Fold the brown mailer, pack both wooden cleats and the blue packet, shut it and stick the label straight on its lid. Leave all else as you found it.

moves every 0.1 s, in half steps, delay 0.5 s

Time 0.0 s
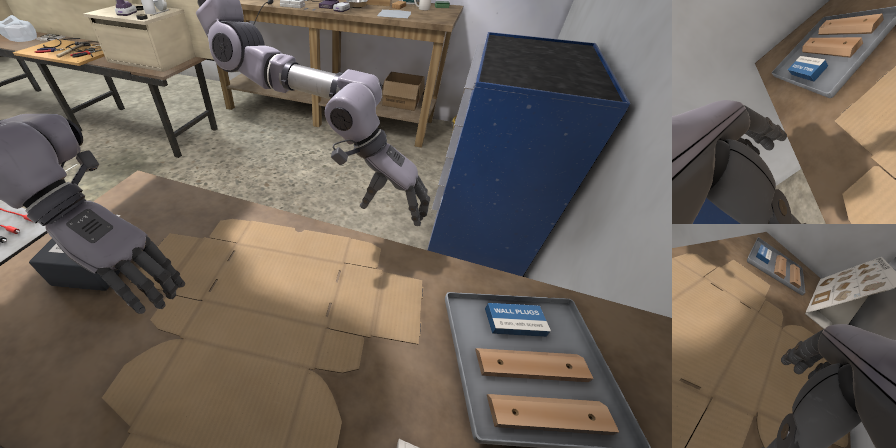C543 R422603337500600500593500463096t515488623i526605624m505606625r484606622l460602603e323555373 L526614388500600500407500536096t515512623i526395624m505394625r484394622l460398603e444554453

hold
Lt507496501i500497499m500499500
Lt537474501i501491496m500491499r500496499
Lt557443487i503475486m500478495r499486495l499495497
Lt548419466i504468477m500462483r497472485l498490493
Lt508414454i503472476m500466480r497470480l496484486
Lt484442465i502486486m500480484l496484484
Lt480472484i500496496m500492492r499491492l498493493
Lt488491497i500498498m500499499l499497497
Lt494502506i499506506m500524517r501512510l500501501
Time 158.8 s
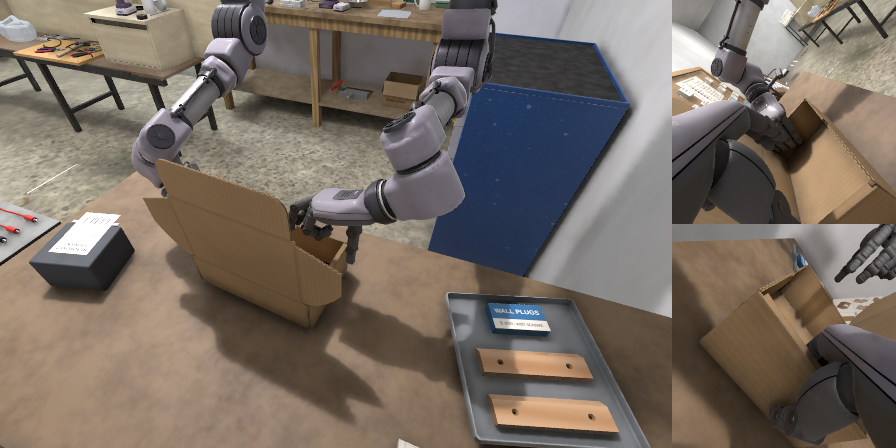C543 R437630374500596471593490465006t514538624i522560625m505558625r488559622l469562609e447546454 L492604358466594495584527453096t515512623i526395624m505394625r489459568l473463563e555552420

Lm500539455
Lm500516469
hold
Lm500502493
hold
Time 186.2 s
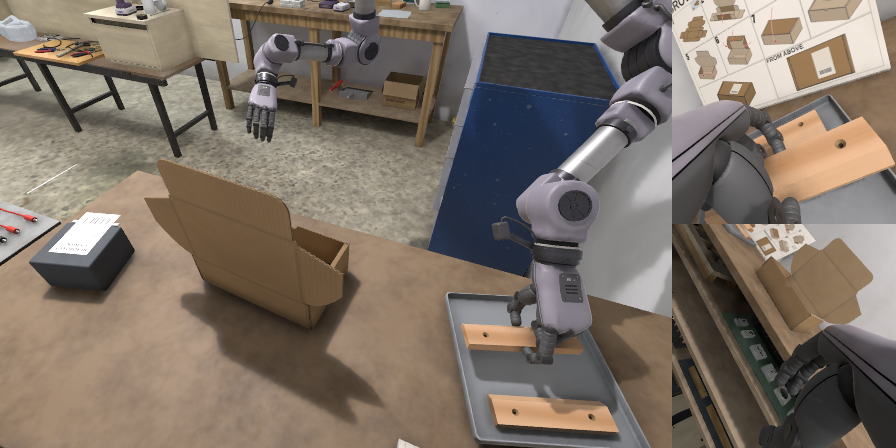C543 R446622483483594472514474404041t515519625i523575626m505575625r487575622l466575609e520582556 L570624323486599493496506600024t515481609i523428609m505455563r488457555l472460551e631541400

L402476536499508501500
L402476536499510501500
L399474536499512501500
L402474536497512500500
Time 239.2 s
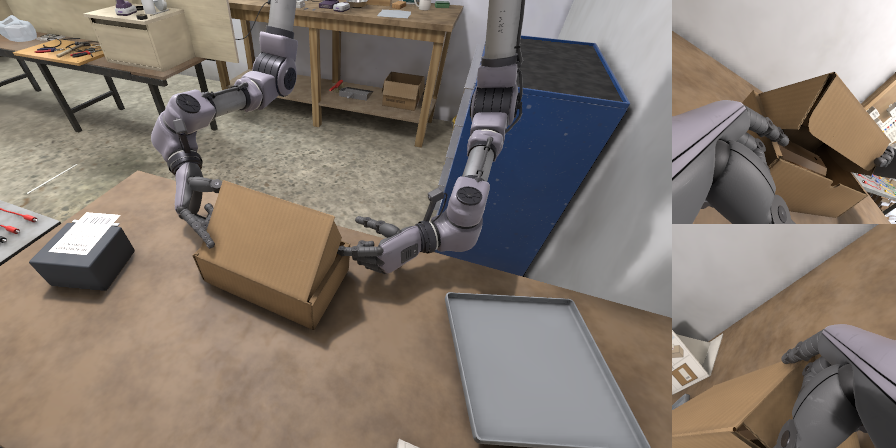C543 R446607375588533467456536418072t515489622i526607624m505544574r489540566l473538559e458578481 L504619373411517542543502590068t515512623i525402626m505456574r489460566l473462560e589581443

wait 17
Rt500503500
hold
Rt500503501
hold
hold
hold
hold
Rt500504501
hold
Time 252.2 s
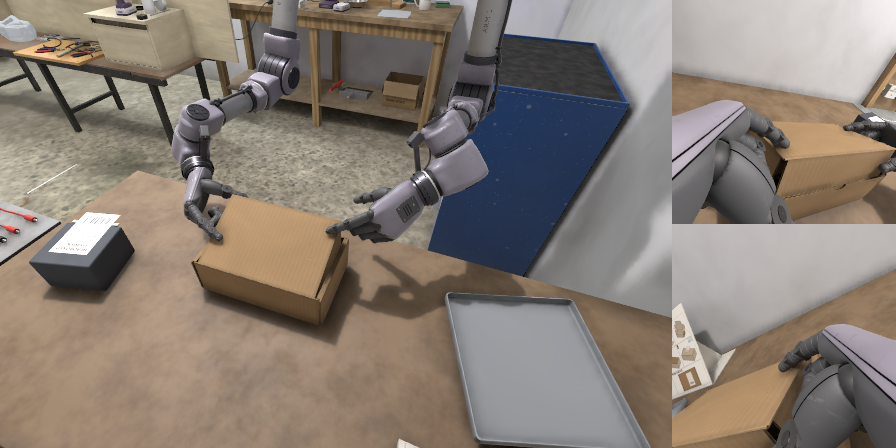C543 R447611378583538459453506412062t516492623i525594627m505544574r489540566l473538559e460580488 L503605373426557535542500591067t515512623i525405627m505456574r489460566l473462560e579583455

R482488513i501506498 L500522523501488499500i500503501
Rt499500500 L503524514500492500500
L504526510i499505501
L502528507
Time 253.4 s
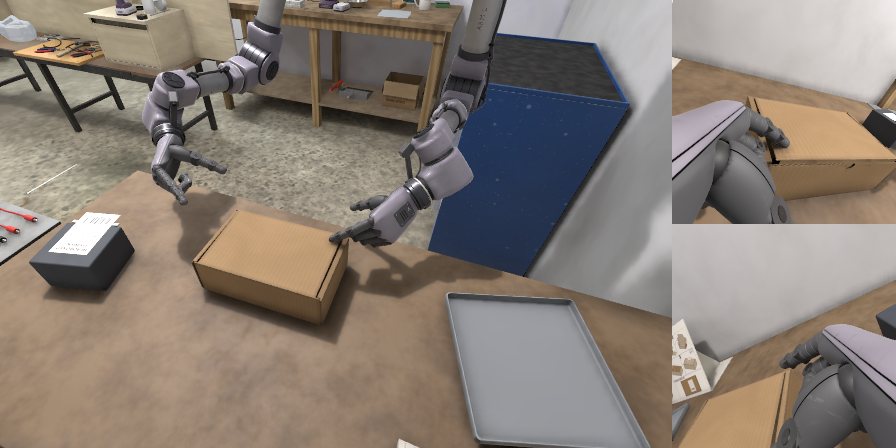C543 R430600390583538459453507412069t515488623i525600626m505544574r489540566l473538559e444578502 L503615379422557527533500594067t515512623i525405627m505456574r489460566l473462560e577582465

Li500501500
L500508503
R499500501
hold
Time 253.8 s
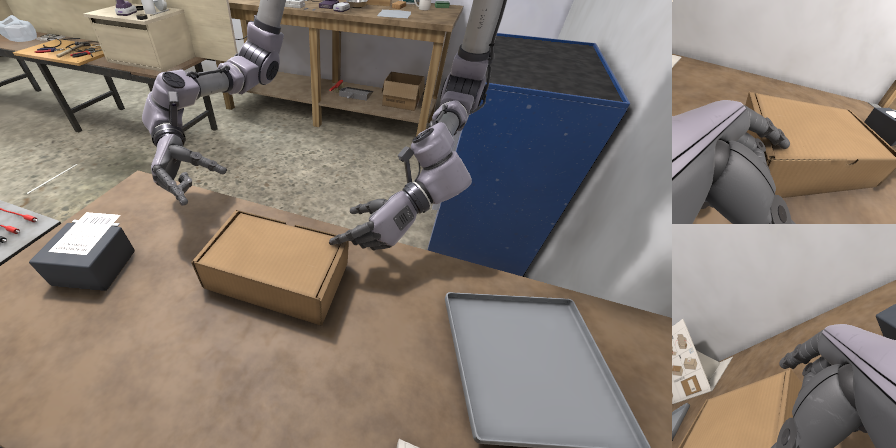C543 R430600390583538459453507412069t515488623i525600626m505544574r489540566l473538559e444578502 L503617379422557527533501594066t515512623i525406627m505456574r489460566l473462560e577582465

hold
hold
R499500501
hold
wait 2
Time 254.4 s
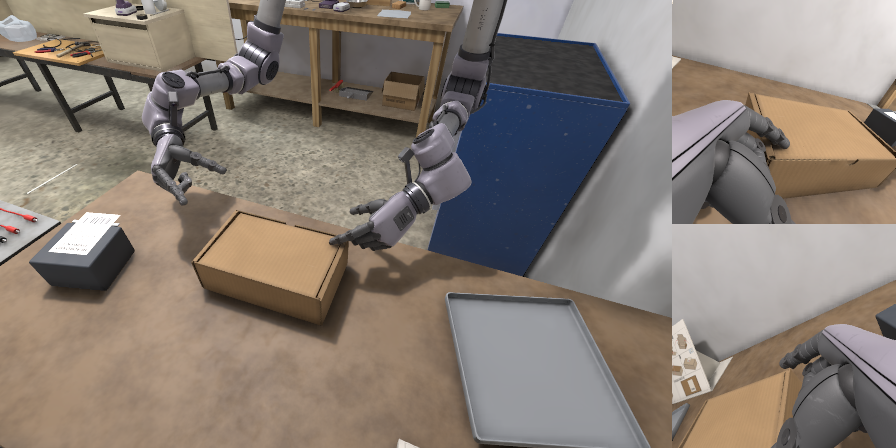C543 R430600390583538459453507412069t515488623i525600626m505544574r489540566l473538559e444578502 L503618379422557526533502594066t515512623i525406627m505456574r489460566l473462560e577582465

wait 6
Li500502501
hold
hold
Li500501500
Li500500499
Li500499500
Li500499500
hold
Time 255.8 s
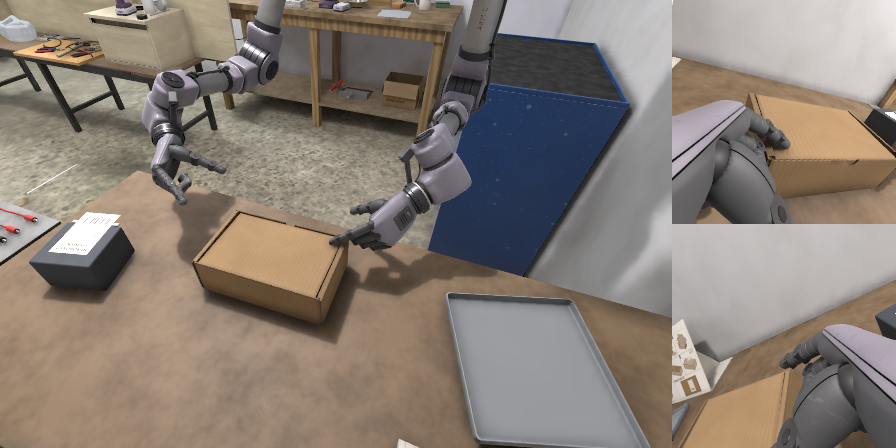C543 R430600390583538459453507412069t515488623i525600626m505544574r489540566l473538559e444578502 L503618379422557526533502594066t515512623i525406627m505456574r489460566l473462560e577582465

Li500499499
Li500498499
hold
hold
Li500499500
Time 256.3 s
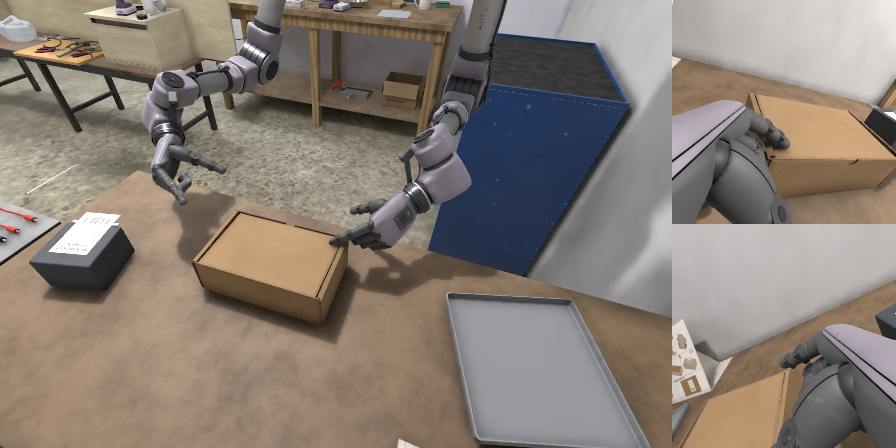C543 R430600390583538459453507412069t515488623i525600626m505544574r489540566l473538559e444578502 L503618379422557526533502594066t515512623i525406627m505456574r489460566l473462560e577582465

hold
hold
Li500500501
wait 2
Li500499499
Li500496498
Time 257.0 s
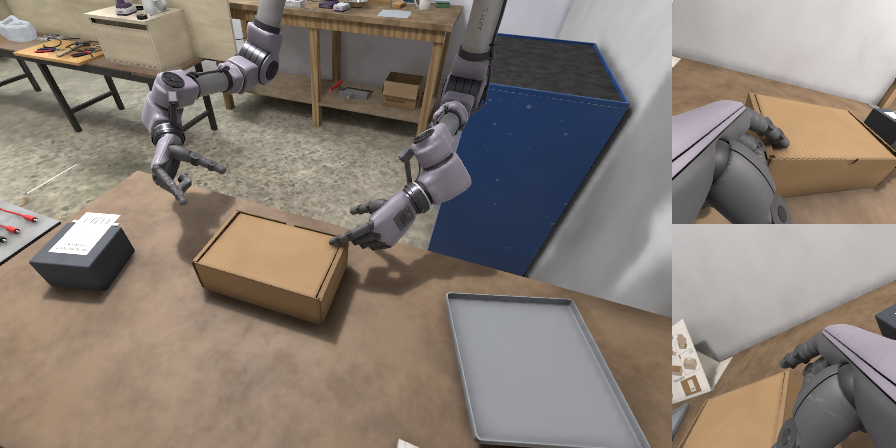C543 R430600390583538459453507412069t515488623i525601626m505544574r489540566l473538559e444578502 L503618379422557526533502594067t515512623i525405627m505456574r489460566l473462560e577582465

Li501494498
Li501491497
Li501489497
Li501488496
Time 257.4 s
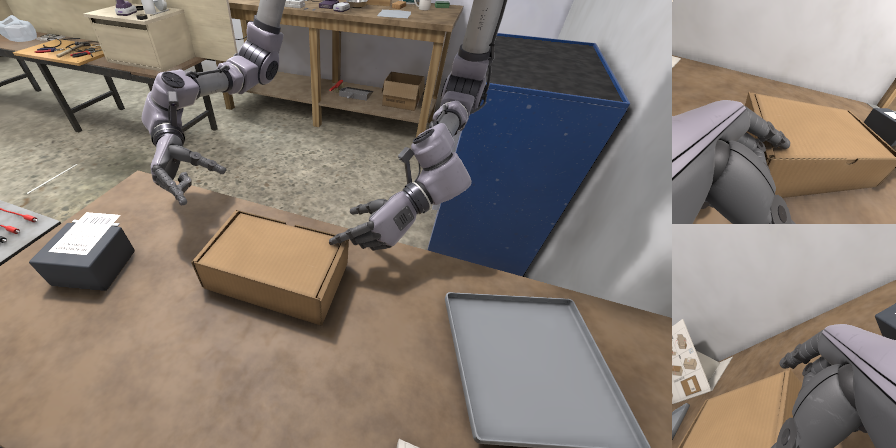C543 R430600390583538459453507412069t515488623i525601626m505544574r489540566l473538559e444578502 L503618379422557526533502594066t515512623i525406628m505456574r489460566l473462560e577582465

Li501488496
Li501491496
Li501490496
hold
hold
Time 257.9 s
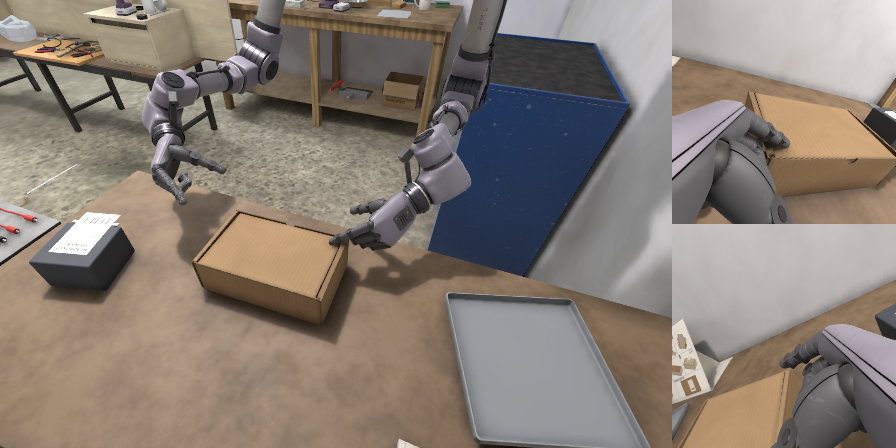C543 R430600391583538459453507412069t515488623i525601626m505544574r489540566l473538559e444578502 L503618379422557526533502594068t515512623i525404627m505456574r489460566l473462560e577582465

Li501493497
Li501493497
hold
hold
hold
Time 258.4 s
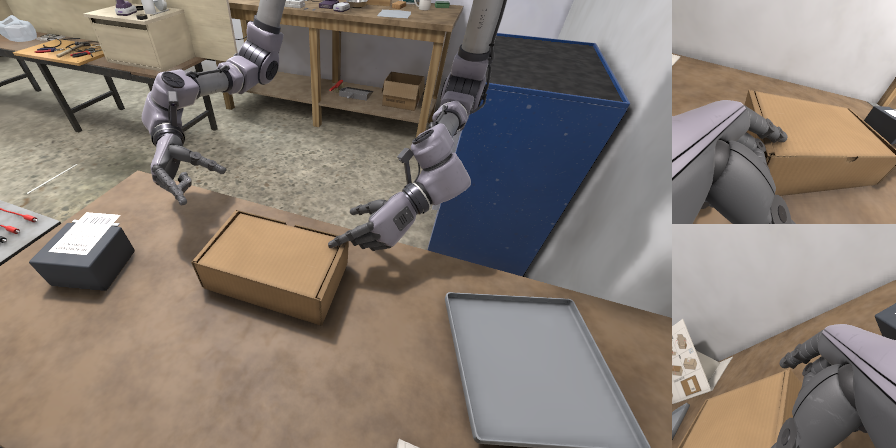C543 R430600391583538459453507412069t515488623i525601626m505544574r489540566l473538559e444578502 L503618379422557527533501594071t515512623i526396625m505456574r489460566l473462560e577582465

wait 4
Li500495498
hold
hold
Li500497499
Li500498499
hold
Li500499500
Li500501500
hold
Li500501500
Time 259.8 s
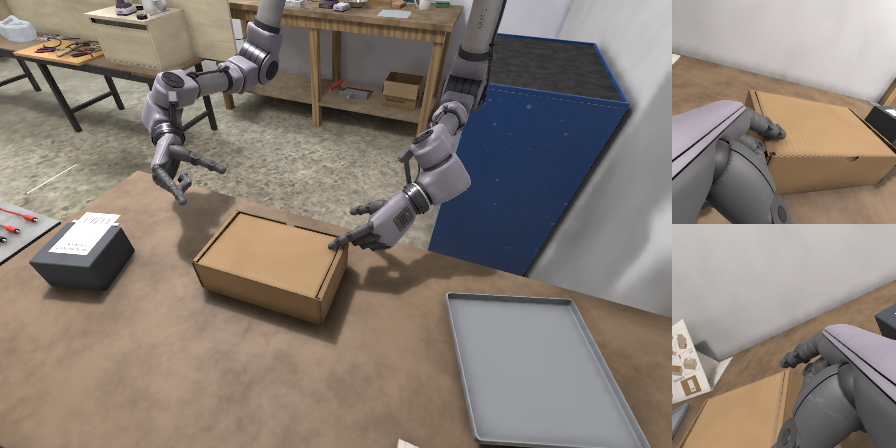C543 R430600391583538459453507412070t515488623i525601626m505544574r489540566l473538559e444578502 L503618379422557527533501594073t515512623i526392624m505456574r489460566l473462560e577582465

Li500501500
hold
hold
hold
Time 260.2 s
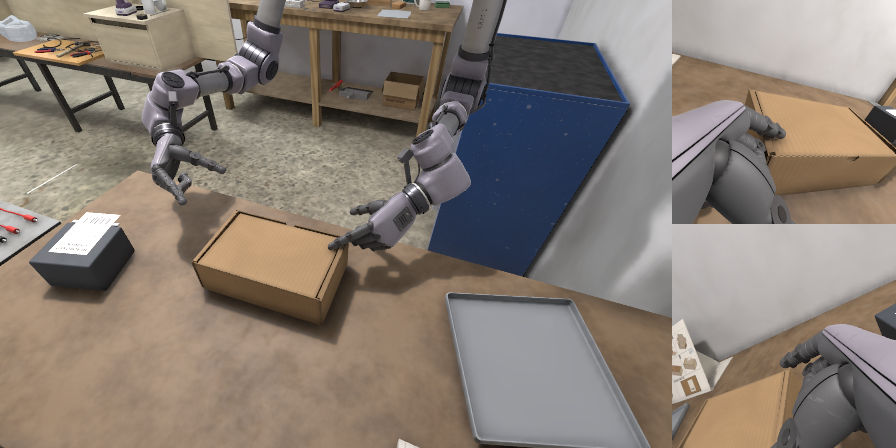C543 R430600390583538459453507412070t515488623i525601626m505544574r489540566l473538559e444578502 L503618379422557527533501594073t515512623i526392624m505456574r489460566l473462560e577582465

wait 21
L500482503i500499499
L504460501
L515444495
R500500500 L532438487i500497499
L552434481
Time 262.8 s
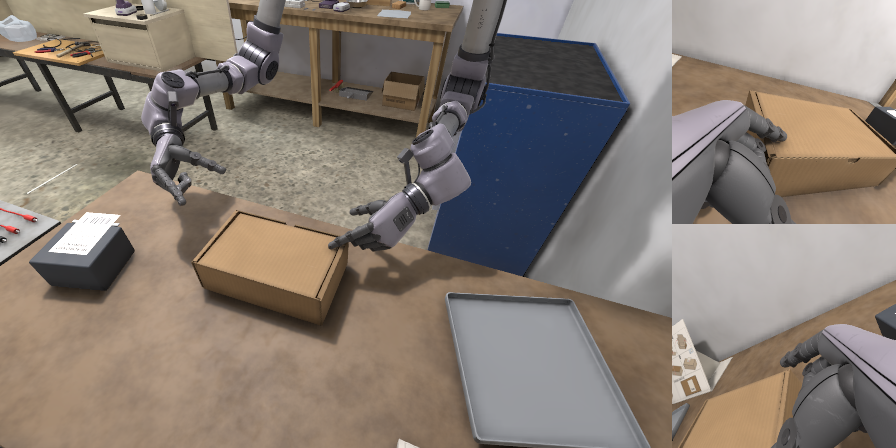C543 R430600390583538459453507412070t515488623i526602626m505544574r489540566l473538559e444578502 L503618379422557527533501594071t515512623i526395625m505456574r489460566l473462560e577582465

L560438478
L542460485
hold
hold
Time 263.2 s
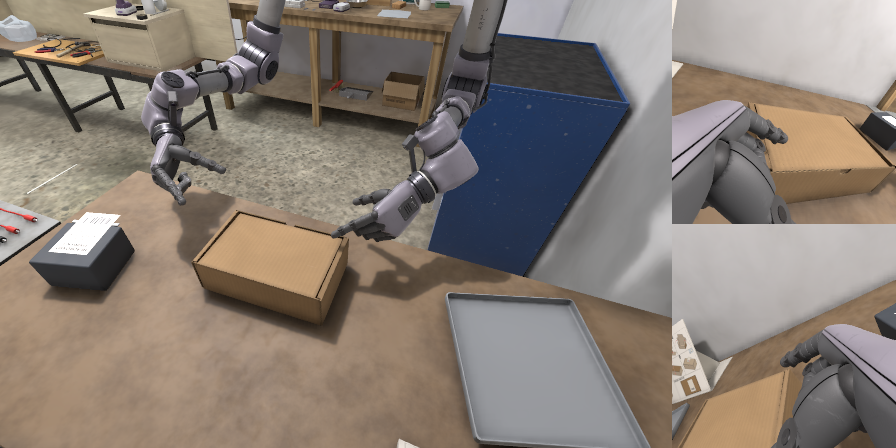C543 R430600391583538459453507412070t515488623i526602625m505544574r489540566l473538559e444578502 L505610379422557527533500594070t515512623i526398626m505456574r489460566l473462560e578582466

hold
hold
hold
hold
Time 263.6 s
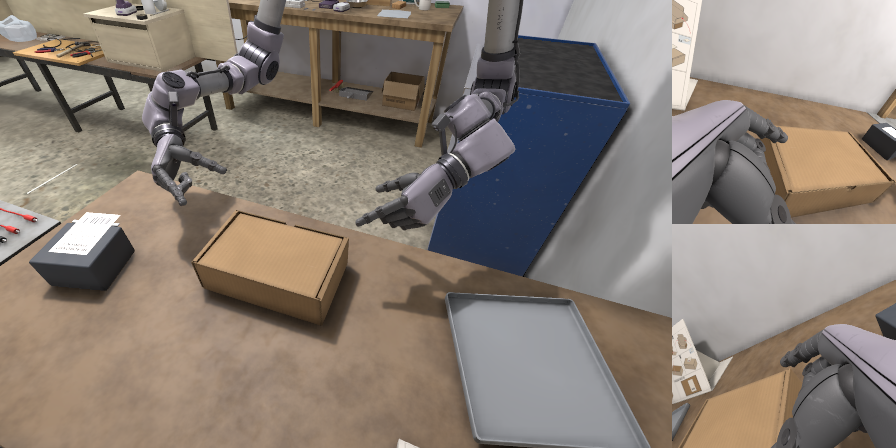C543 R430600390583537459454507412070t515488623i526602625m505544574r489540566l473538559e444578502 L515599375423558527533500594070t515512623i526397625m505456574r489460566l473462560e593581460

hold
B498498504
B495493513
B491488523
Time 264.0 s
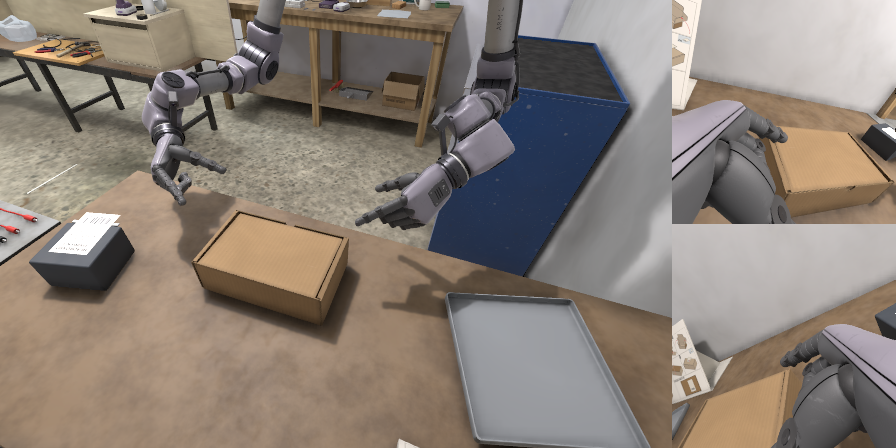C543 R430600391583538459453507412070t515488623i526603625m505544574r489540566l473538559e444578502 L515599375423557527533500594070t515512623i526397625m505456574r489460566l473462560e593581460

B487483532
L499500501 B484478541
B481473550
B479469556
B476466564
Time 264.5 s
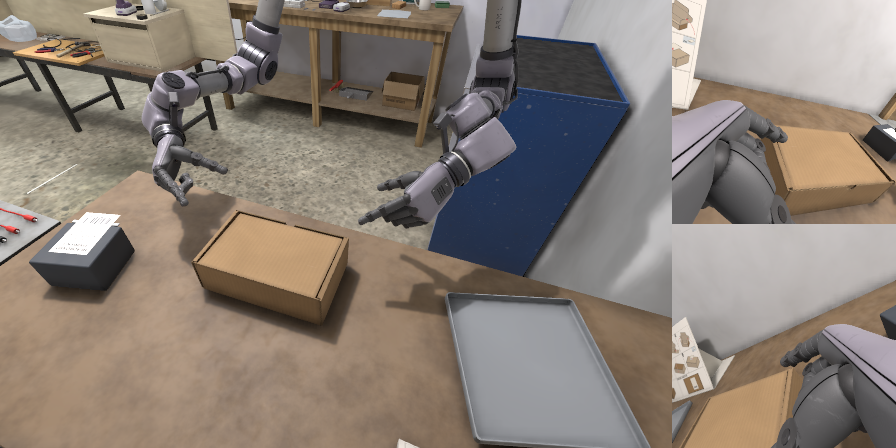C543 R432600390584538461456507411070t515488623i526603625m505544574r489540566l473538559e443578502 L517599376422557525531500595071t515512623i526397625m505456574r489460566l473462560e593581462

B474462571
B473459575
B472457578
B470456581
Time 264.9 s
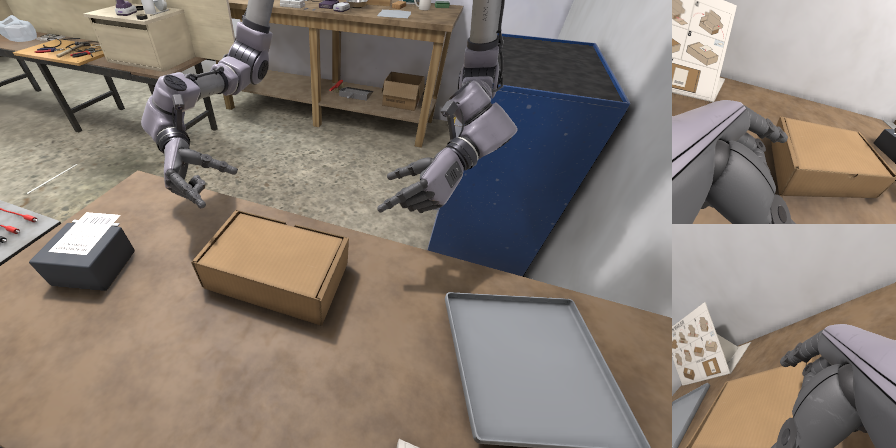C543 R439600389588538472467507406070t515488623i526603625m505544574r489540566l473538559e437578502 L525599387419557515519500598071t515512623i526397625m505456574r489460566l473462560e590581479

B469454584
B470454584
B470453585
B470455583
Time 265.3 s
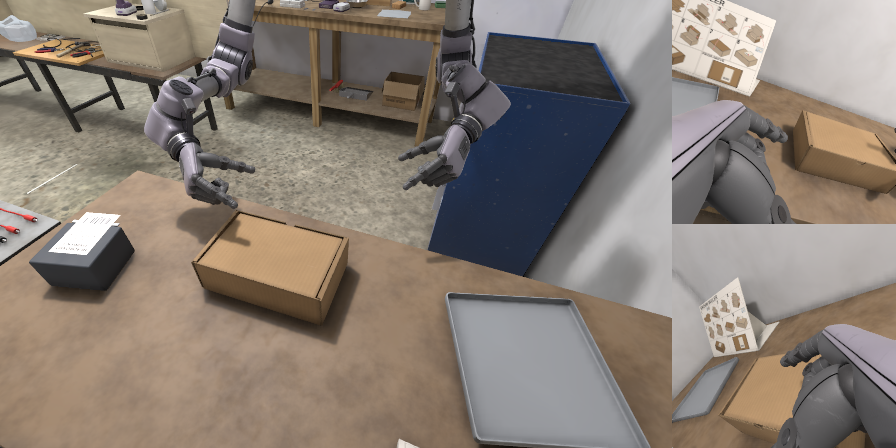C543 R451600390592537491488507401070t515488623i526603625m505544574r489540566l473538559e426578499 L536599405418557498498500600071t515512623i526397625m505456574r489460566l473462560e581581508

B471457578
B472459577
B474461572
B476465565
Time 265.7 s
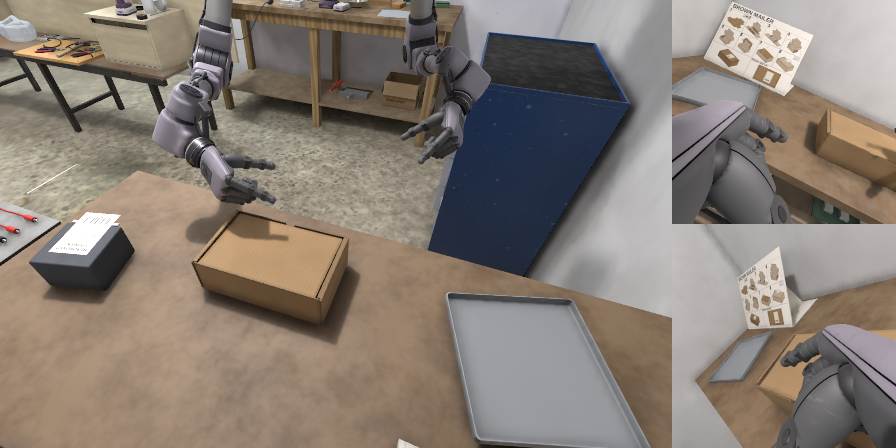C543 R466600393592537514512507401070t515488623i526603625m505544574r489540566l473538559e414578494 L544599429421557478473500596071t515512623i526397625m505456574r489460566l473462560e563581540

B479468558
B481473550
B484478542
B487482534
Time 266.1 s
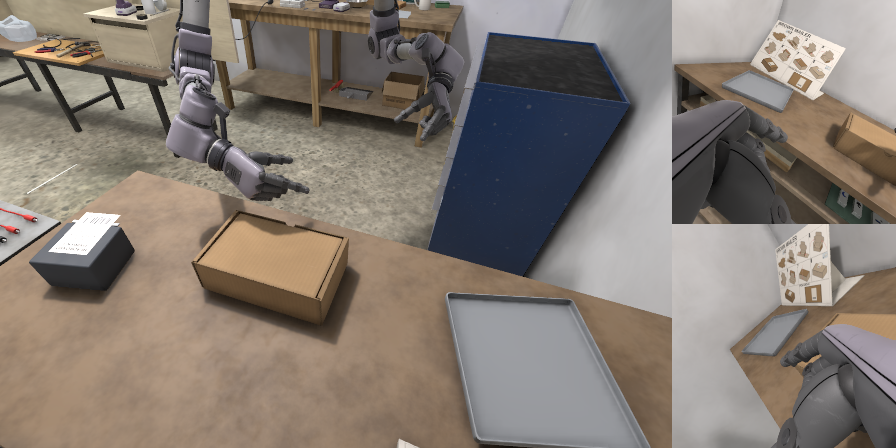C543 R477600400586538535535507406070t515488623i526603625m505544574r489540566l473538559e404578486 L545599452428557461452500588071t515512623i526397625m505456574r489460566l473462560e538581565

B491487525
B494492516
hold
hold
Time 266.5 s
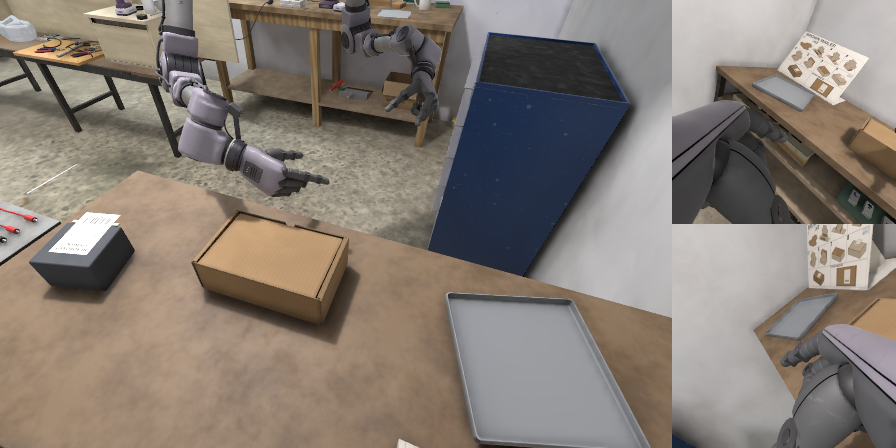C543 R484600405580538547548507413070t515488623i526603625m505544574r489540566l473538559e398578478 L543599467435557450439500580071t515512623i526397625m505456574r489460566l473462560e516581579

hold
hold
hold
hold
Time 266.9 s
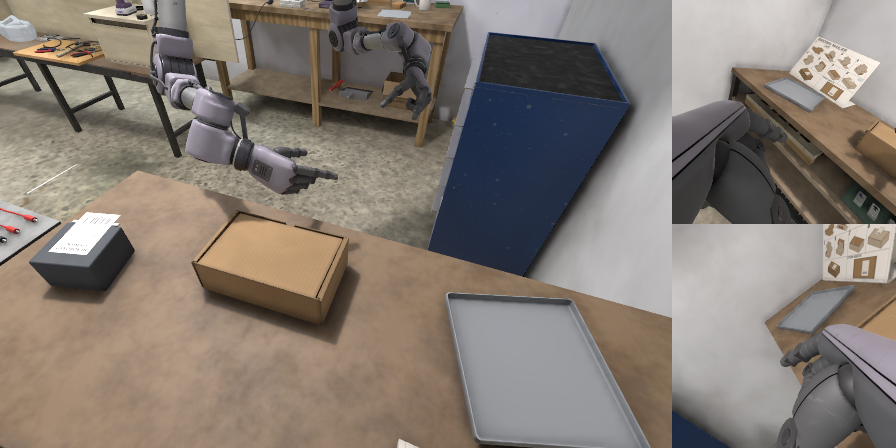C543 R487600409576538553555507417070t515488623i526603625m505544574r489540566l473538559e396578475 L541599475439557445433500574071t515512623i526397625m505456574r489460566l473462560e505581585

hold
hold
hold
Rm500500504
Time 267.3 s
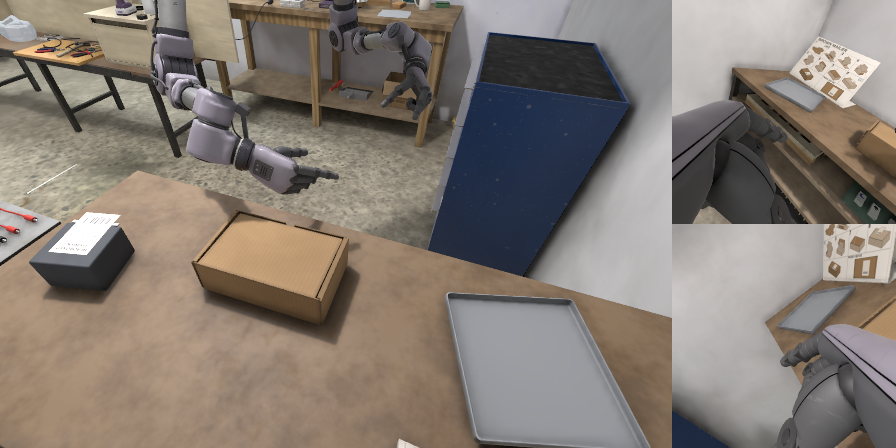C543 R487600409576538553555507417070t515488623i526603625m505544574r489540566l473538559e396578475 L542599475439557445433500574071t515512623i526397625m505456574r489460566l473462560e505581585

Ri500502499m500505523
Rm500522542
Ri500503499m500554543
Rm500551525
Rm500537506
Rm500516499
hold
Rm500503500
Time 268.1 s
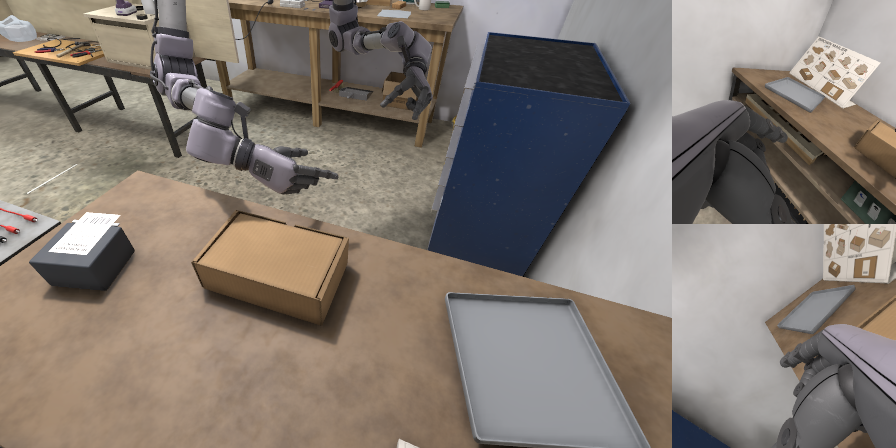C543 R487600409576538553555507417072t515488623i525601626m505549600r489540566l473538559e396578475 L542599475439557445433500574071t515512623i526397625m505456574r489460566l473462560e505581585

hold
hold
hold
hold
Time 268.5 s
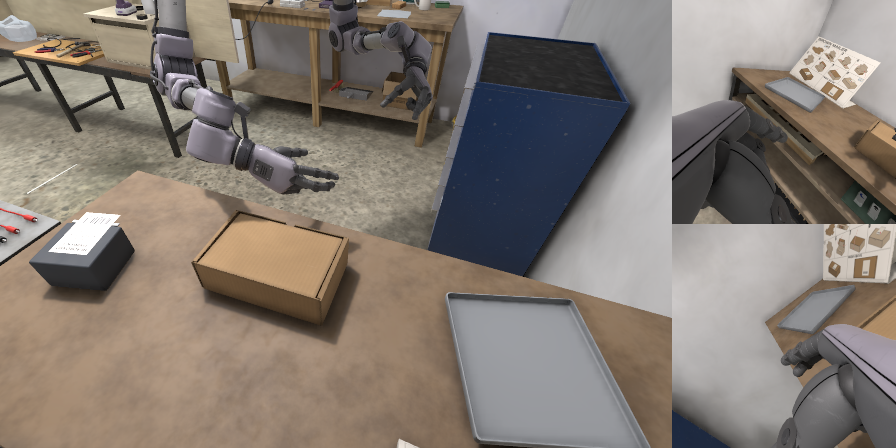C543 R487600409576538553555507417096t515488623i526605625m505604625r489540566l473538559e396578475 L542599475439557445433500574071t515512623i526397625m505456574r489460566l473462560e505581585

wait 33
R462496508492510509500t500502501i500498500m500497500
R424490516485518519500t500505501m500498500
R401488519479522522500i500497500m500495500
R403484512478522520500t500506502i500502500m500498501
R405480503476520522500t500509502i500501500m500496501r500500498l500500498
R401480499476520522500t500504500i500502499m500497500r500500501l500500501
R404480493475520520500i500498499m500496499r500500501l500500501
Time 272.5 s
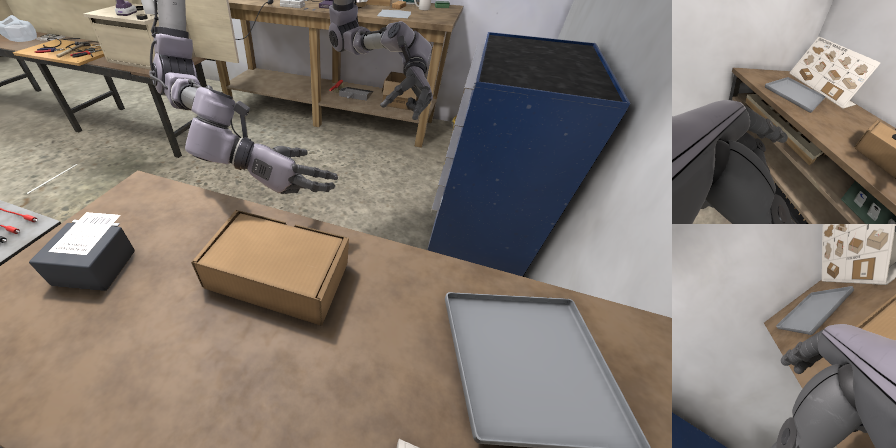C543 R485600409576541550552506415096t515489623i526604625m505606625r489540566l473538559e393578476 L542599475439557445433500574071t515512623i526397625m505456574r489460566l473462560e505581585

R412484490473520519500t500500499i500497499m500496499r500500501
R426488490475520517500t500503500i500497499m500495500
R436492491475520517500t500504500i500496498m500494500
R443498493473520519500t500504500i500498499m500495500
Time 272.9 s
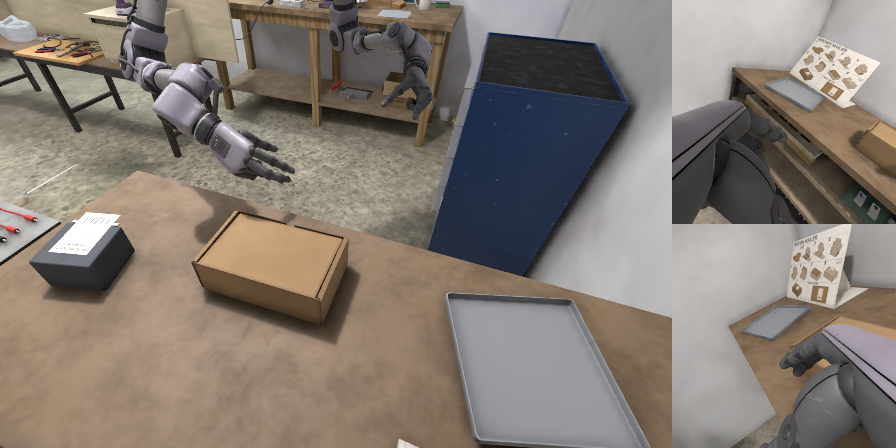C543 R464597411575559530538500407090t515496625i525600626m505602626r489540565l473538559e371573486 L542599475439557445433500575071t515512623i526397625m505456574r489460566l473462560e505581585

R448504494473522519500t500503500i500497500m500495500
R450510497475522517500t500503500i500495500m500495500
R455512498475520517500t500504500m500495500
R460512498479518516500i500496500m500496500
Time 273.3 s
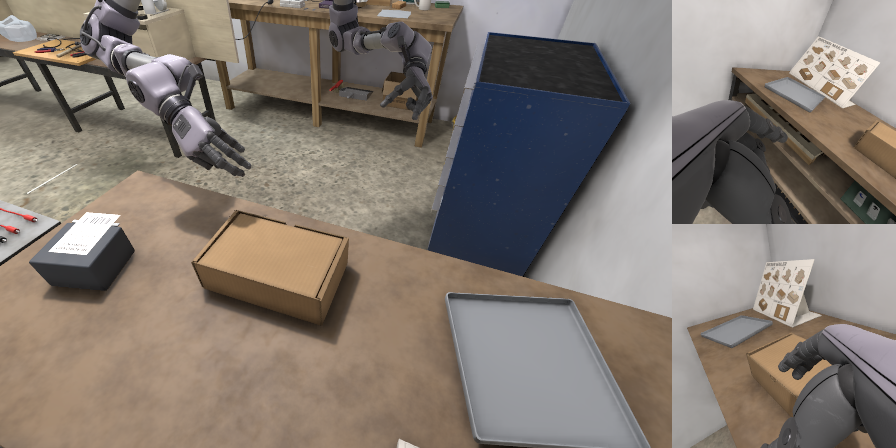C543 R445594408568573508525487404081t515499625i525595626m505596625r489540566l473538560e352561489 L542599475439557445433500575071t515512623i526397625m505456574r489460566l473462560e505581585

R470512499485514513500t500503500i500495500m500496500
R474510498487510510500t500503500
R473510499487510510500t500501500i500499500m500499500
R462514499482514513500t500506500i500498500m500497500r500500498l500500499
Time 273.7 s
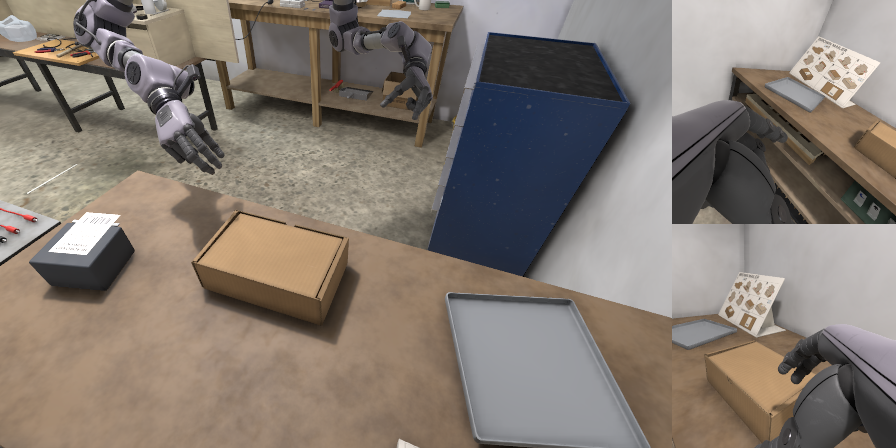C543 R434594406557581484514472405071t515504625i524590626m505589625r489540566l473538560e347558497 L542599475439557445433500574071t515512623i526397625m505456574r489460566l473462560e505581585

R452520498476518516500t500501500i500497500r500500499l500500499
R443524498473518519500t500504500i500495500m500495500r500500501l500500501
R441524498473518519500t500504500i500495500m500495500r500500501l500500501
R435526498473518519500i500495500m500495500
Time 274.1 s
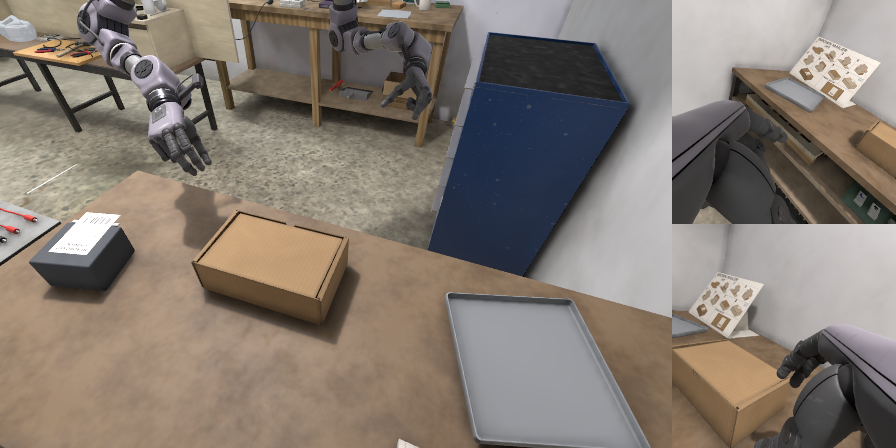C543 R426596405546583468507461408062t515508625i524584625m505584625r489540566l473538560e347557501 L542599475439557445433500574071t515512623i526397625m505456574r489460566l473462560e505581585

R433526497473518519500t500504500i500495500m500495500
R428528497472518518500t500504500i500495500m500495500
R424528499472518518500t500505500i499495500m500495500
R418530499472516518500t500505500i500495500m500495500
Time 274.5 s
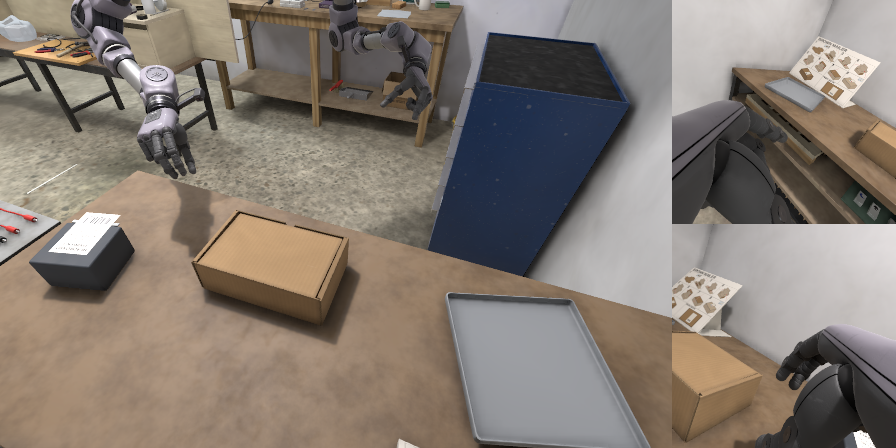C543 R416600404532581451502448415055t515511625i524581625m505581625r489540565l473538559e344554503 L542599475439557445433500574071t515512623i526397625m505456574r489460566l473462560e505581585

R415530499471516516500t500505500
R411530498471518516500t500505500i500498500
R412530499472518515500t500504499i500497500m500498500l500500499
R445518500483510509500t500501500i500499500m500499500
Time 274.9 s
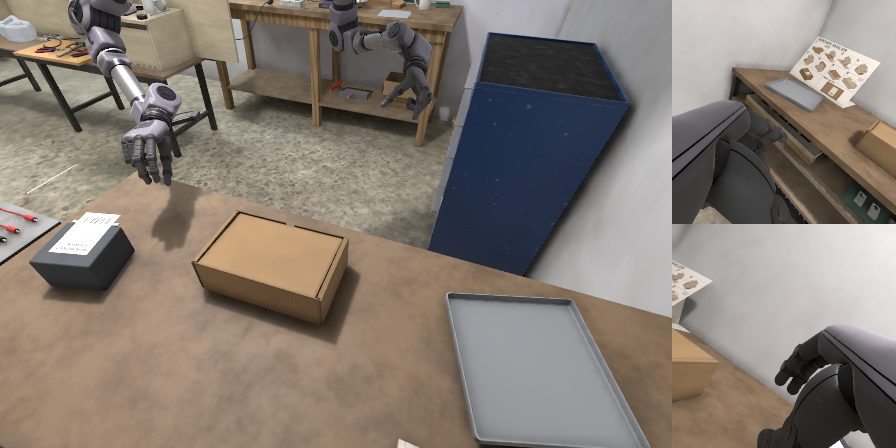C543 R401605403513573432500432427043t515516625i523575625m505574625r489540566l473538560e343553504 L542599475439557445433500574071t515512623i526397625m505456574r489460566l473462560e505581585

Rt500501500m500501500
Ri500501500m500501500
Rl500500501
R500502500
